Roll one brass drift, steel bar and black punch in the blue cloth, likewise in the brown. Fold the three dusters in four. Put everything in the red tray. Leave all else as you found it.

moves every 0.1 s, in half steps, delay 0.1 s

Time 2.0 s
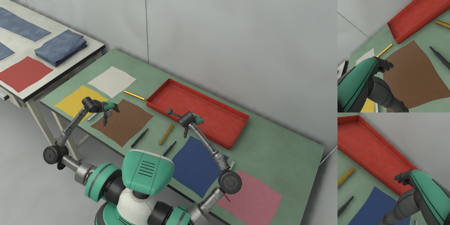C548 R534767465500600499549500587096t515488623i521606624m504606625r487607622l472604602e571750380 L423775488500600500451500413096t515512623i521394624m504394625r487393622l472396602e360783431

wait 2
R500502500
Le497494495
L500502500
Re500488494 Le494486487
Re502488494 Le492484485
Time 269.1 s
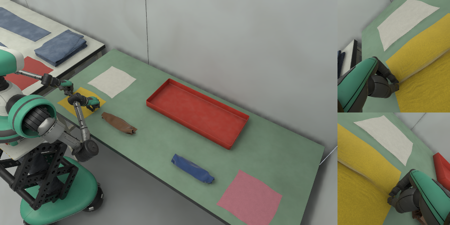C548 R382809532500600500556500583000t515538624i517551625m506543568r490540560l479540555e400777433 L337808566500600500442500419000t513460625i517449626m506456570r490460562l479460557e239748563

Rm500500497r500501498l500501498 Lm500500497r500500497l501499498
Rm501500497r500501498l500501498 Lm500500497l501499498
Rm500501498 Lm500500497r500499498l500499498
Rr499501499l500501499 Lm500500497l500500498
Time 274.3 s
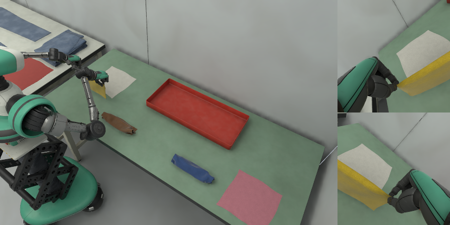C548 R400773555507599509556489582000t515538624i517551625m506545563r490543556l478542551e406767458 L355773590506599508442510419000t509457623i517450625m506455562r490457556l478458551e253738571

R506518508506500496500 L506518508506500496500
R496530494506500494500 L496528494508500494500
R487534481506500494500 L486534480508500494500
R479530474506500496500 L479530474506498496500
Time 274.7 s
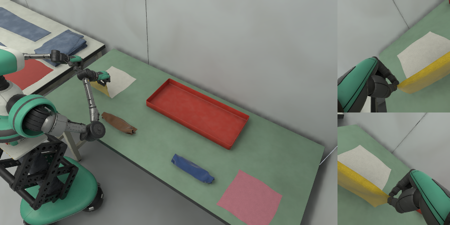C548 R401777557510599512555484582000t515538624i517551625m506545563r490543556l478542551e406769456 L357777592509599512442515420000t509457623i517450625m506455562r490457556l478458551e252740570

R477528469505500497500 L477528469504498495500
R475526466505500497500e501510460 L475526468503500497500e471504492
R475528468503500497500 L475528466503500497500e473502493
R476530471503500497500 L477528469503500497500
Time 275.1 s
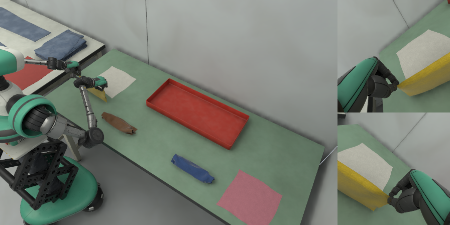C548 R397783552513598516555479581000t515538624i517551625m506545563r490543556l478542551e405772448 L353783586512598516443520420000t509457623i517450625m506455562r490457556l478458551e247742568

R478530471503500497500 L477530469503500497500
R478530471503500497500 L478530471
R478532471503500497500 L478532471503500499500
R480534472503500497500 L478532471505500497500
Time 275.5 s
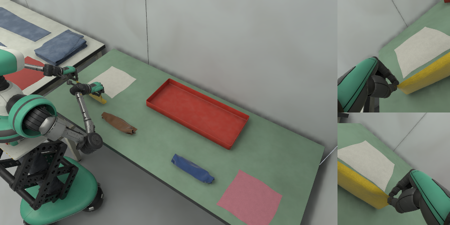C548 R392789546515597519554476581000t515537624i517551625m506545563r490543556l478542551e404774441 L348789580514597518444523421000t509457623i517450625m506455562r490457556l478458551e242744566

R480534472503500497500 L478532471505500497500
R480532472505500497500 L480534472503500497500
R480534472505500497500 L479534474503500497500
R479534474505500497500 L479534474506500496500
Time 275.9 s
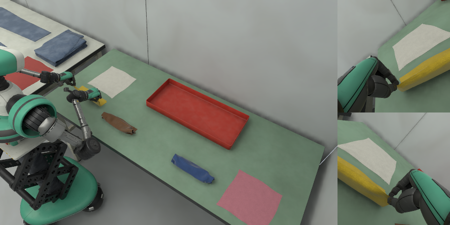C548 R388795540517596521554473580000t515537624i517551625m506545563r490543556l478542551e402775434 L344795575516597521444526421000t509457623i517450625m506455562r490457556l478458551e238746564

R481536475504500495500 L479534474506500496500
R481534475504500495500 L481534475506500496500
R482530477503500497500 L482532477
R484526480503500497500e497498478 L486526480503498497500
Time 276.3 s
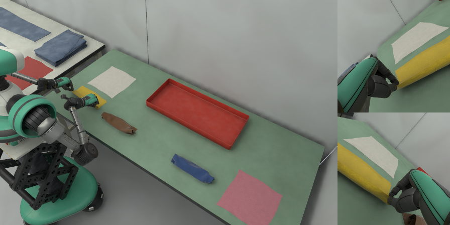C548 R384802535519595525553469579000t515537624i517551625m506545563r490543556l478542551e400776427 L340802569519595524445531423000t509457623i517450625m506455562r490457556l478458551e235749561

R488520485503500497500 L490518486503498497500
R492514491503500499500 L492512491
R497506497 L496508494
R499502497
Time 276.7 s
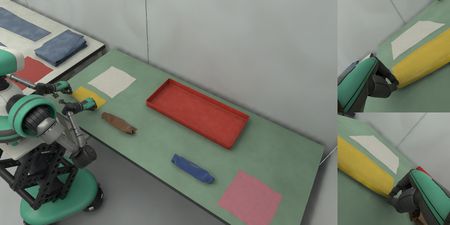C548 R382807532521594527552466578000t515537624i517551625m506545563r490543556l478542551e399776423 L337806566520594526446533423000t509457623i517450625m506455562r490457556l478458551e233751559

L500500500
hold
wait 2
R499500497t505534482i507467480m500500501r499500501 L497500497t511468483i507533480m500500501r500500501l500500501
R496500494t503517492i503485492m500499505r500498503l501498502 L494500494t508486493i502514492m500501505r500501504l500500503
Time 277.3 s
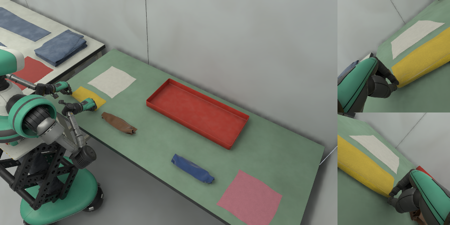C548 R381807532521594527552466578000t515537624i517551625m506545563r490543556l478542551e399776423 L337807566520594526446533423000t509457623i517450625m506455563r490457556l478458551e233751559

R492500491t501496499i499510500m500501507r500498505l500499504 L492502491t507509500i499487501m500502510r500502508l501502507
R492500491t500488500i498518500m500499509r500498508l500498505 L494500492t506519502i495480501m500500508r500501506l500502504
R494500492t500486501i498519500 L494500492t507525504i492475502m500500506r500500502l500501502
R494500492t500490501i499511500r500500504l500500502 L494500492r500500502l500500502
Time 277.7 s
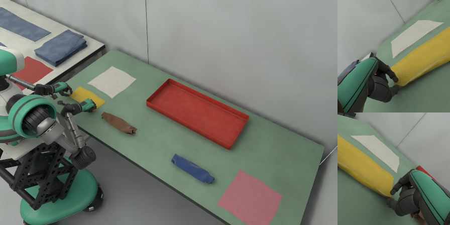C548 R380807530521594527552466578008t515531624i515563625m507544572r490540563l478539556e399776422 L336807565520594526446533423006t514467624i517437626m506456572r490459563l478460556e233751558

Rt500497500i500502500m500500501r500500502l501500502 Lt501504500i499497500
Rt500498501
Rl500500502 Li501502500r500500502l500500501
Rl500500502 Lr500501501
R500502500 Lt499502501r500501501
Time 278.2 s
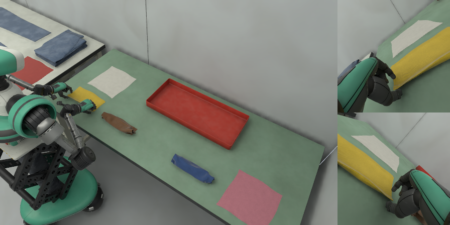C548 R380807529521594527552466578014t515526624i515569625m507543574r490540566l478539559e398776421 L335807564520594526446533423016t516474624i515431625m506456574r490459565l478460559e232751558

Li500501500l501501501
Rt500497500 L500500500
R500498500 L498498499e503494505
R498492499 L499492497499500502500
R499484497499500502500t500497501 L499484497
R497476497497500503500t500500501 L499476497497502503500
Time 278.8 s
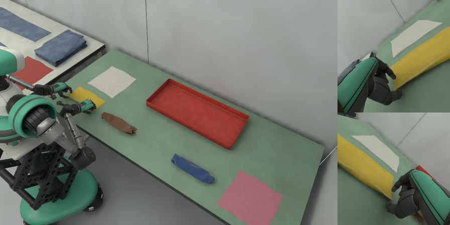C548 R379807529521594526552466578016t515524624i515569625m507543574r490540566l479539560e398776421 L335806563520594526446533423016t515475625i515431625m506456574r490460566l479461560e232750559

R499472497496500505500t500501500 L499474497496500505500t500499500
R498470499496500507500 L498470499494500504500
R500472500494500506500t500501499 L500472500494500504500
R501474503494500506500 L501474503494500506500
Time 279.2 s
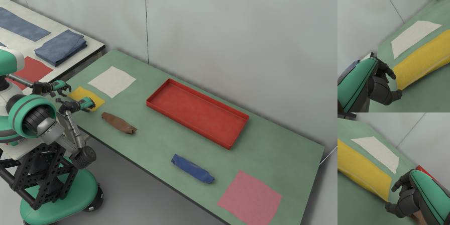C548 R379801528518595524553470579016t515525625i515569625m507543574r490540566l479539560e399776423 L335801563518596523445529422016t515475625i515431625m506456574r490460566l479461560e232749560

R508476509494500506500 L508478509494500504500
R516480520494502504500 L516480520494500504500
R528482535494502504500e510496539 L530482537494500504500
R540484550494502504500e513494549 L540484551494502504500
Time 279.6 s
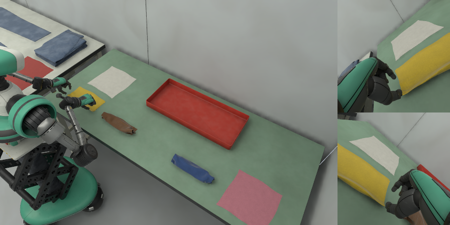C548 R380797530514597520555476580016t515525624i515569625m507543574r490540566l479539560e400776427 L336797565514597520444524421016t515475625i515431625m506456574r490460566l479461560e233747561

R550484563494500504500 L549486567494502504500
R554486571494500504500 L553488573494500504500
R559486575494500504500 L558488577494500504500e552494522
R559490575494502504500 L558490577495500503500e554492520
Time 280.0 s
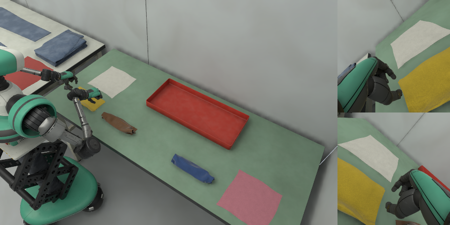C548 R390794542511598516556481581016t515525624i515569625m507543574r490540566l479539560e402775438 L345794577511598515443519420016t515475625i515431625m506456574r490460566l479461560e241746565

R557492570494502504500 L557492576495502503500
R553496567496502505500 L552498570494502504500
R553502567497502503500 L551502568494500504500
R553510567495502503500 L553508569495500503500
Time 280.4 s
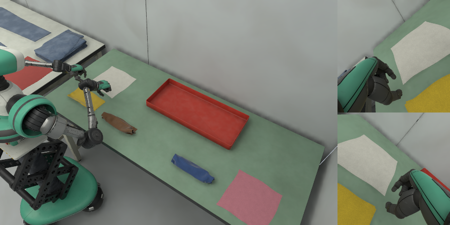C548 R401793556508599511557487581016t515525624i515569625m507543574r490540566l479539560e403773451 L357793592508599511442513420016t515475625i515431625m506456574r490460566l479461560e252745568

R555514569494500504500 L554516571495500503500
R555518567494500504500 L552520570494500504500e568496504
R552522564494502504500 L550522565494500504500e570494500
R546524558495502503500 L545522560497500503500
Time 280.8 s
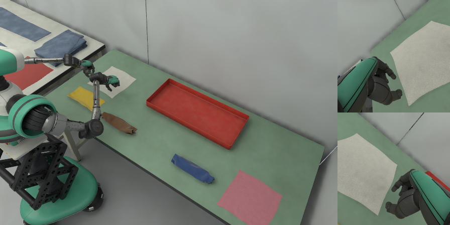C548 R412795570504600506558492581016t515525624i515569625m507543574r490540566l479539560e402769464 L367796606505600506441507419016t515475625i515431625m506456574r490460566l479461560e266745569

R538522551497502503500 L540524551497500503500
R532522543497502503500 L531522544497500503500
R528520535 L526522536497500503500
R525520527497500501500 L520522528497500501500
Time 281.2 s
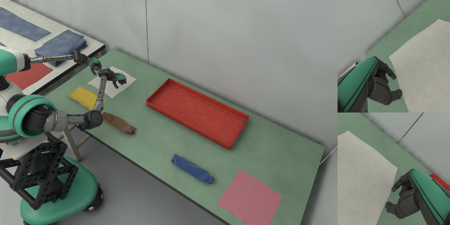C548 R420800581501600502559497581016t515525624i515569625m507543574r490540566l479539560e400764475 L375800617502600502441503419016t515475625i515431625m506456574r490460566l479461560e280744568

R519518519 L516518520497500501500
R512514515 L511514516
R507512511500500500500 L507510511
R504508506 L504508506500500500500
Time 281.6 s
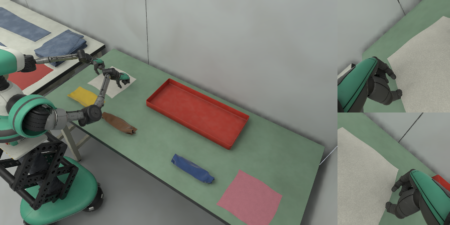C548 R424804585501600501559499581016t515525624i515569625m507543574r490540566l479539560e398760480 L379804622500600500441500419016t515475625i515431625m506456574r490460566l479461560e288744566

L501504503
hold
R500500500
hold
hold
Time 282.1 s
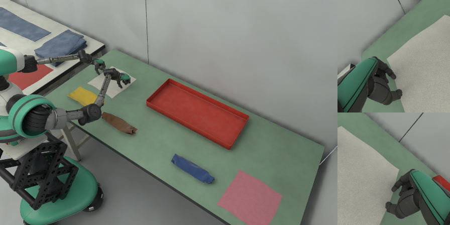C548 R425805586500600501559499581016t515525624i515569625m507543574r490540566l479539560e398760481 L380805622500600500441500419016t515475625i515431625m506456574r490460566l479461560e289745565

R500502500 L500504500
R500506500 L500506500499500502500
R500512500497500501500 L503510499
R500514500 L503512499
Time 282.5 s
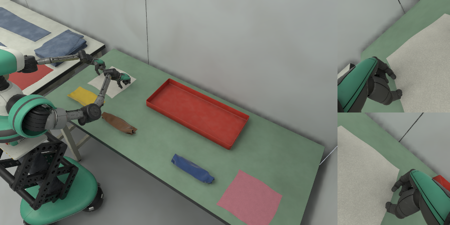C548 R425806586500600500559499581016t515525624i515569625m507543574r490540566l479539560e397760482 L380806622500600499441499419016t515475625i515431625m506456574r490460566l479461560e290745565

R498514499499502502500 L501514498500502500500
R498514499 L500514500
R500512500 L500510500
R500508500 L501512498
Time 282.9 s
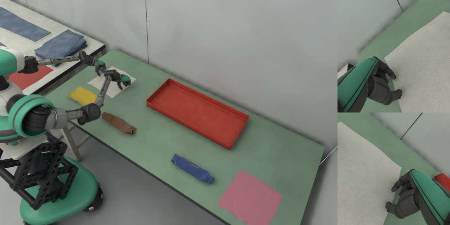C548 R425809586499600500560501580016t515525624i515569625m507543574r490540566l479539560e397760482 L380808622500600499440499420016t515475625i515432625m506456574r490460566l479461560e291745564

Lt500500499
Rt501506499i501494499m500500499r500500499l500500499
Rt501512497i501488497m500500497r500500497l501500497
Rt501514497i502486497
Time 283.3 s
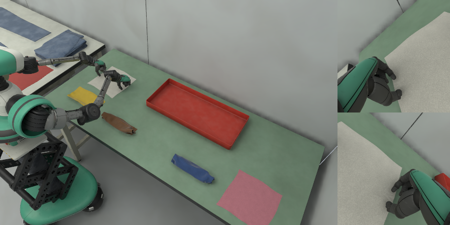C548 R425809586499600500560500580011t515528623i516565625m507543573r490540566l478539559e396760483 L380808622500600500440500420015t515475624i515433625m506456574r490460566l479461560e291746564

Rt501508498i501493498m500500497r500500497l501501497
Rt500502500i500499500m500500497r500500497 Li499498500
Rt500501501i500500501m500500497r500500497l500500498 Lt500499500i499500500
Rt501512496i502489496m500500497r500500497l500500498 Lt500496501i500503501
